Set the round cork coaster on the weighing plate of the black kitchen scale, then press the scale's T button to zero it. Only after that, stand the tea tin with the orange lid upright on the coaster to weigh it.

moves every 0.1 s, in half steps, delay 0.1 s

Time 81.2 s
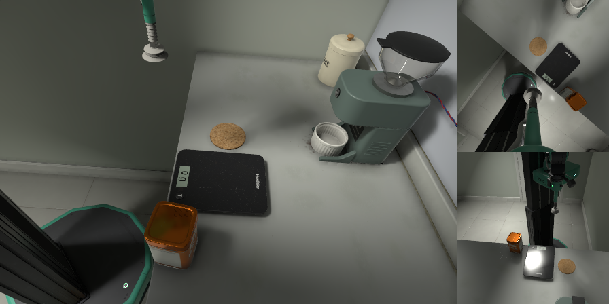C549 R473567361499600500568500427040e412448359

hold
R509510505
R522526511
R538544520
R552558528
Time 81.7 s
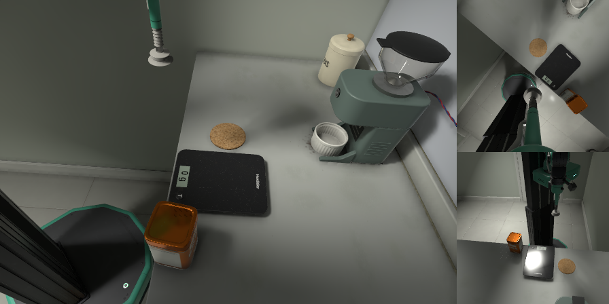C549 R475569362499600500568500427040e415449359

R559568533
R559570533
R559568533
R558568530
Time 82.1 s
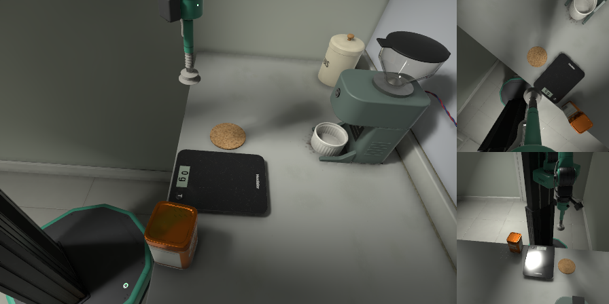C549 R488585370498600500568501427040e431459363

R556570530
R555570531
R555572531
R552574528
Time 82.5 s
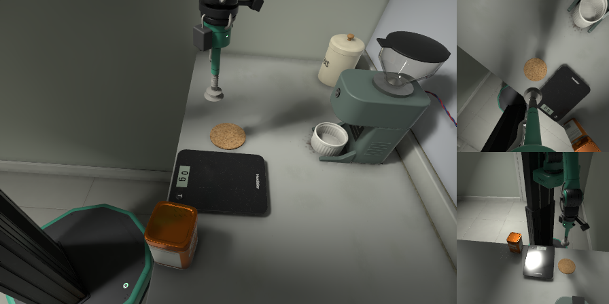C549 R501601377498600500568501427040e444473367

R545574524
R538572520
R525564514
R513550506
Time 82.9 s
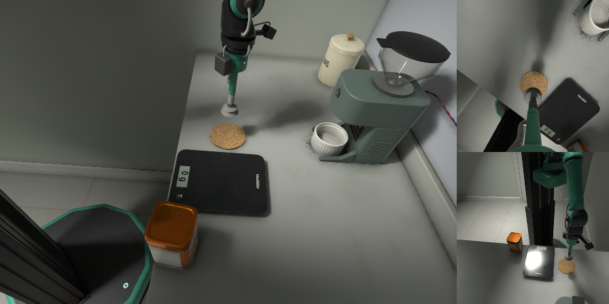C549 R510617382498600499568501427040e454491371

R506530502
R500512500
hold
R498498499
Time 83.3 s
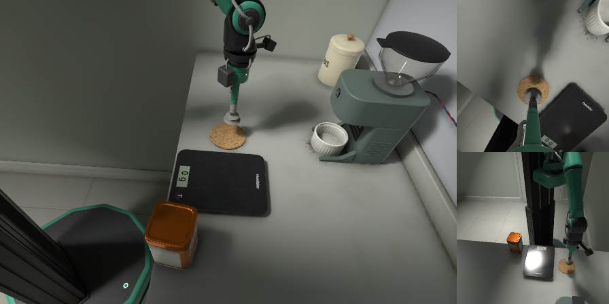C549 R511623382499600500568500427040e456498372

R498498499500500500460
R495512496
R492536491
R488552490
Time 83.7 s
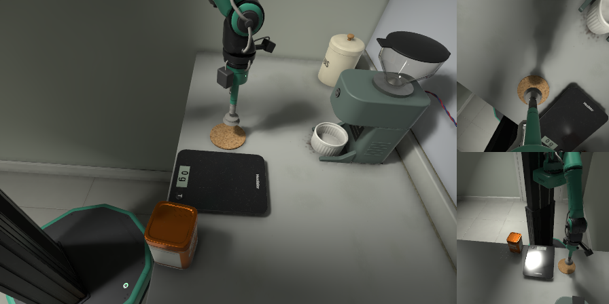C549 R511624382499600500568500427000e457498372

R492554491
R495544494
R497534497
R498518499
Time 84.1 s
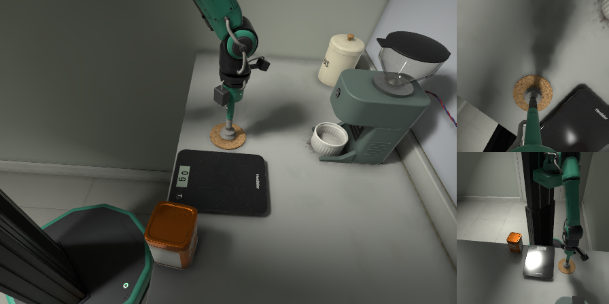C549 R510636381499600500568501427000e459506372

hold
hold
hold
R506500502
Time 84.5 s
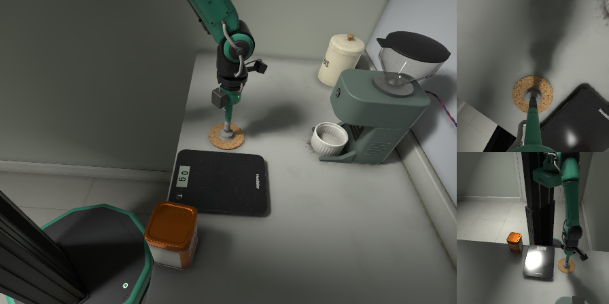C549 R509636381499600500568500427000e459508372

R504484499
R504460495
R504438478
R504430459
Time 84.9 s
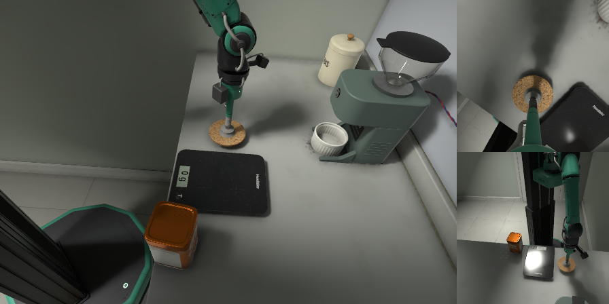C549 R509631380500600500568500427000e458504371

R504444432
R505468409
R506488397
R508500398
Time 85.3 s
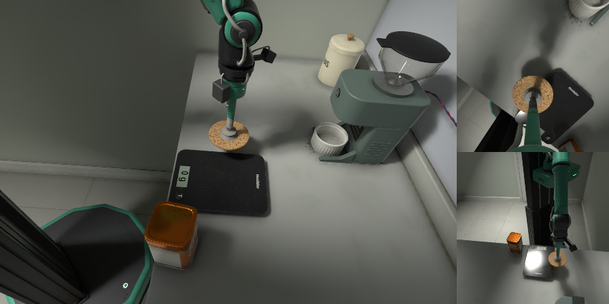C549 R509621364499600500568501427000e456494363

R506512406
R506522418
R506528445
R503532470
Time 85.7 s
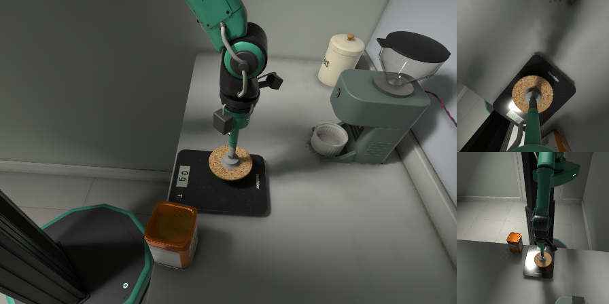C549 R510623345499600500568501427000e457496351

R503522489
R503510497
hold
hold
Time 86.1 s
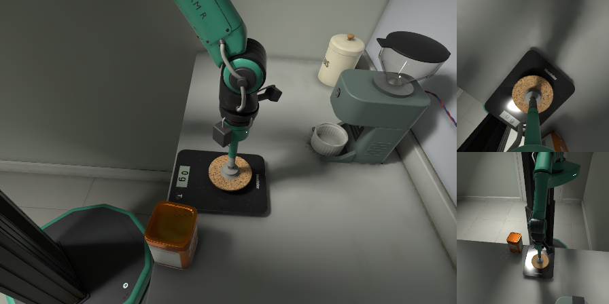C549 R510627343499600500568500427000e458500349

hold
hold
R506502500
hold
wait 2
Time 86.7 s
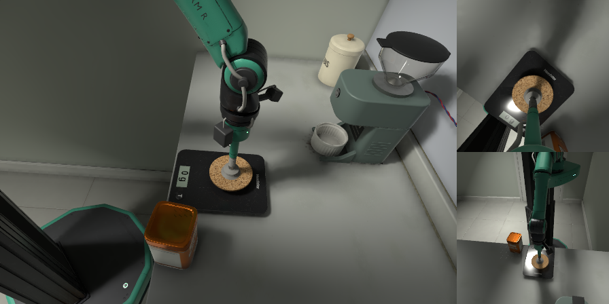C549 R511627343499600500568500427000e458500349

R497518497
R494532494
R494532494
R499522498
hold
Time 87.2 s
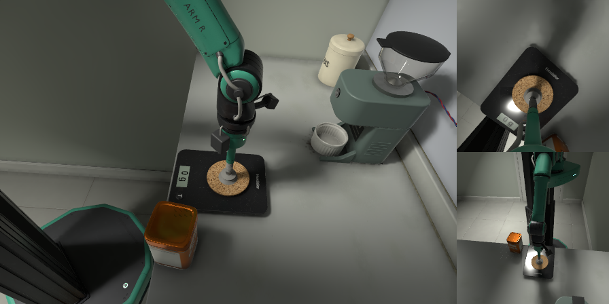C549 R509632342499600500568501427000e459503348

hold
R502508501500500500530
hold
hold
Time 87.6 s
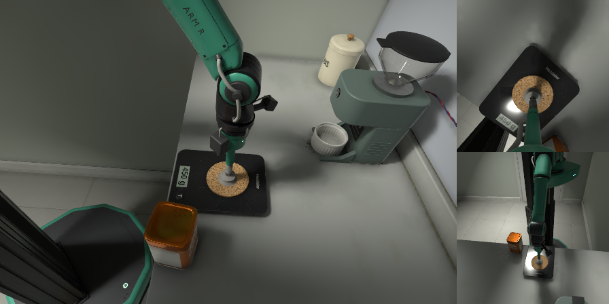C549 R509632342499600500568500427000e459504348

hold
R502498501
R498482499
R494468498
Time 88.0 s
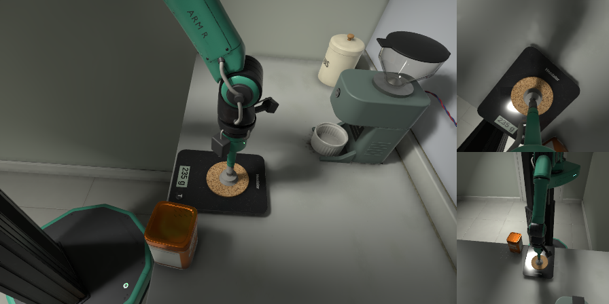C549 R510633342499600500568501427040e459503348

R479462494
R457464489
R426476482
R405490475
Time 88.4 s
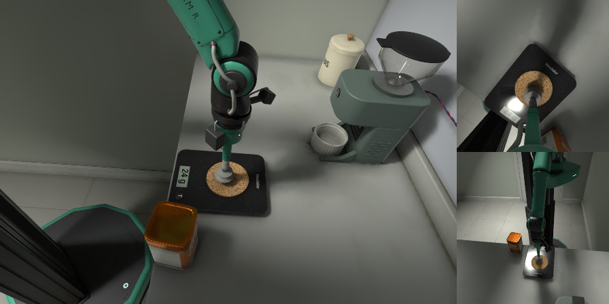C549 R506626341500600500568500427040e456495347

R399506474
R411516477
R438530483
R467538492
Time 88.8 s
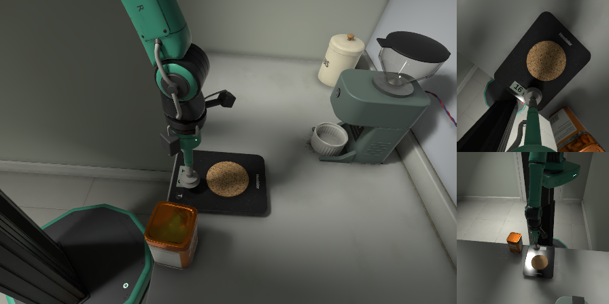C549 R486627335500600500568500427040e451487343

R488542498
R498538499
R500532500
R498528499
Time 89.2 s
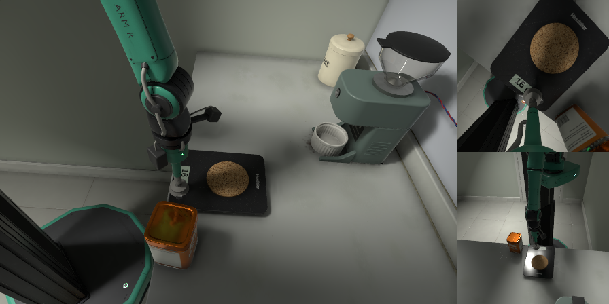C549 R482635334499600500568501427040e453492341

R498526499
R499522502
R499518502
hold
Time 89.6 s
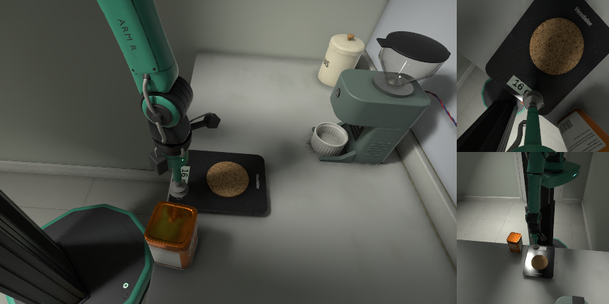C549 R482638334500600500568500427040e454496341

hold
R498498501
R498476501
R499454502
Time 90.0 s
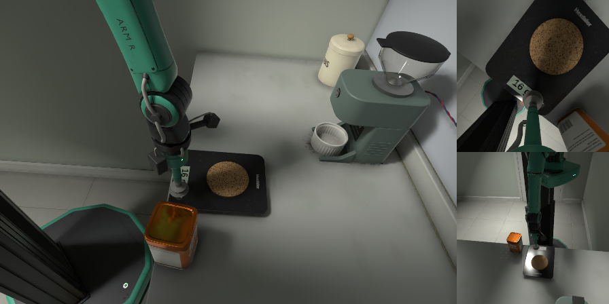C549 R482638334500600500568500427040e454495341

R500440500
R498424499
R498412499
R499402496
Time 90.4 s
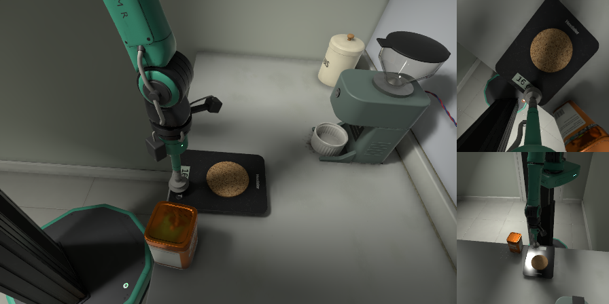C549 R482626334500600500568500427040e450485342

R500400487
R501406469
R505418449
R509438428
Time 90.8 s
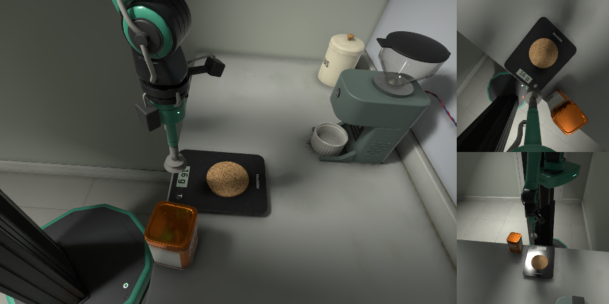C549 R482605331500600500568500427040e440470342

R512458414
R513478410
R511490416
R508496431
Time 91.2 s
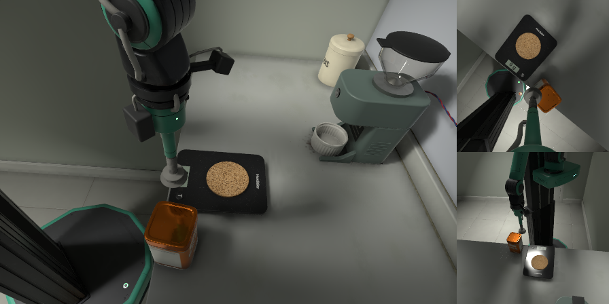C549 R485595314500600501568501427040e435468335

R506500452
R503502476
hold
hold
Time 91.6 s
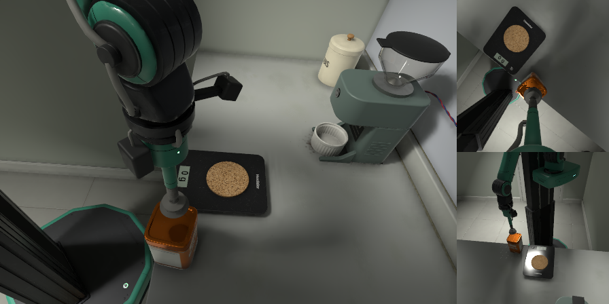C549 R486595302499600501568501427040e436471329

hold
hold
hold
R495498503
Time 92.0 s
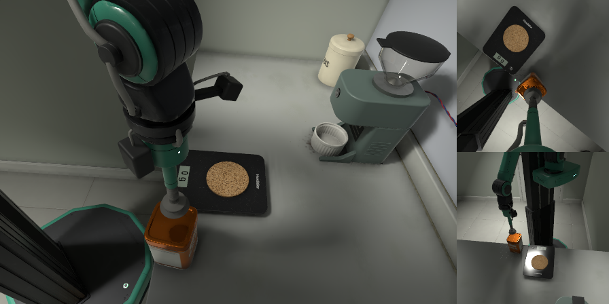C549 R486595303499600500568501427040e436471329

R494498505
hold
hold
R498502501500500500460
R494524498
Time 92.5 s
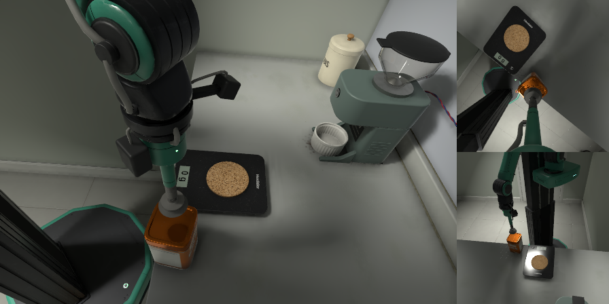C549 R486595303499600500568501427040e436471329

R490548497
R492560498
R494556498
R496544501
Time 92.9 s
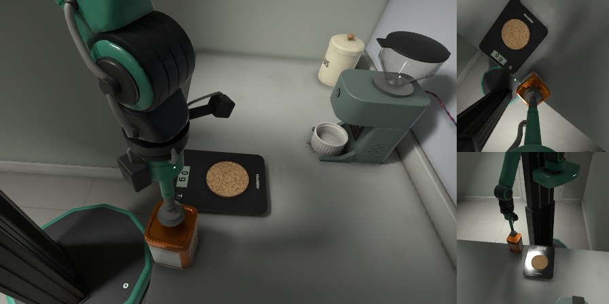C549 R485604302499600500568501427000e439475327

R498528499
R500514500
R500512500
hold
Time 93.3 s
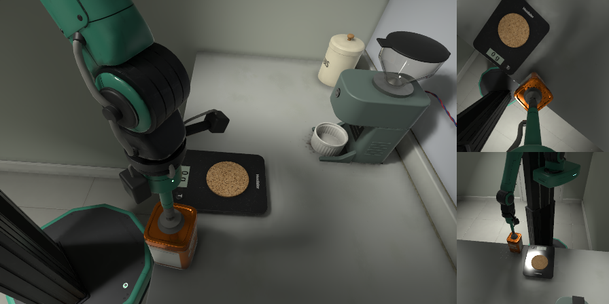C549 R484609302500600500568500427000e441479326

hold
R500508500
R502492501
R503470505
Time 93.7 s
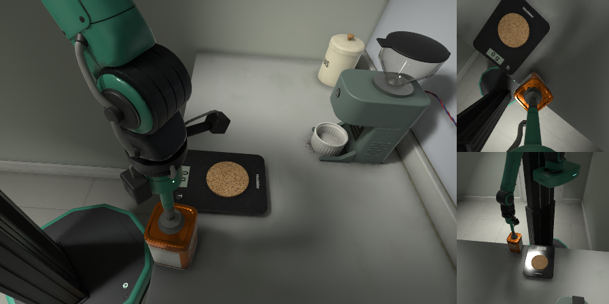C549 R484609302500600500568500427000e441479326

R512442514
R520430531
R536440553
R547462571
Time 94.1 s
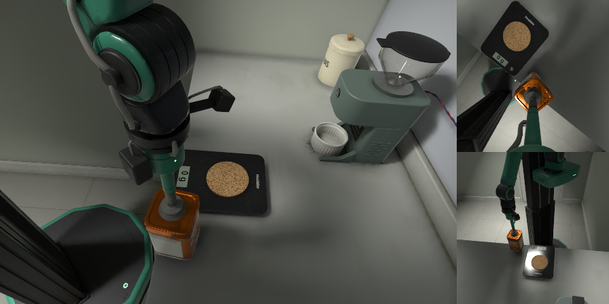C549 R486599306500600500568500427000e438473330

R553482579
R555494581
R555500581
R553502581
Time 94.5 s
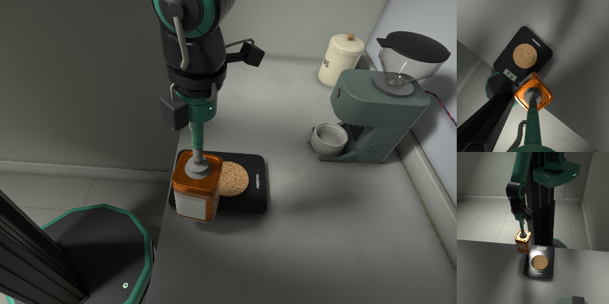C549 R495594322499600500568500427000e441472339

R550504576
R545510566
R534516548
R522520530
